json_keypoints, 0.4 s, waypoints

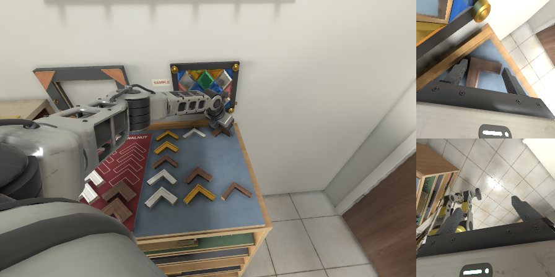R 273 -374 360, 0 0 -100, 0 -100 0, 110. L 646 336 42, 45 -7 -89, -14 -99 0, 78. Base. Head 35 43. Camera 108 48 545, 60 42 -68, 57 -82 0
{"right": {"points": [272.8, -374.6, 479.9, 272.7, -309.5, 360.0, 272.8, -439.5, 359.8]}, "left": {"points": [592.1, 344.2, 148.5, 639.1, 287.7, 41.6, 653.0, 385.0, 41.6]}, "base": [0.0, 0.0, 0.000], "head": [0.612, 0.749]}

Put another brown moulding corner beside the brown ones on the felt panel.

{"right": {"points": [272.6, -374.6, 479.9, 272.6, -309.5, 360.0, 272.6, -439.5, 359.9]}, "left": {"points": [592.3, 344.0, 140.1, 639.4, 287.6, 33.3, 653.3, 384.9, 33.3]}}
